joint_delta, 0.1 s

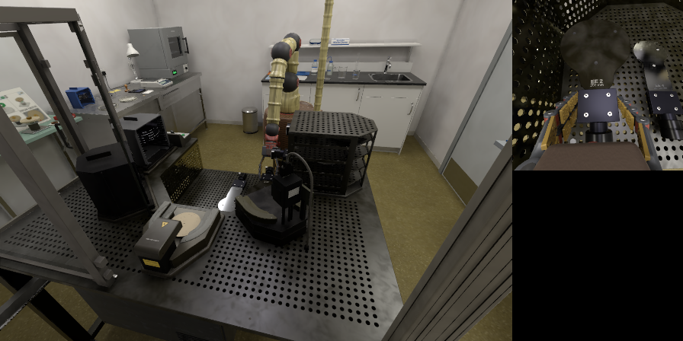R joints -12 -7 93 77 -16 -15 9, 522 121 96, 49 17 -86, 33 -94 0, 77. Torso joints 251. Base. Camera 1482 682 882, -69 -46 -55, -54 84 -4

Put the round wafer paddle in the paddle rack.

R501494501505501496498478 B500500500
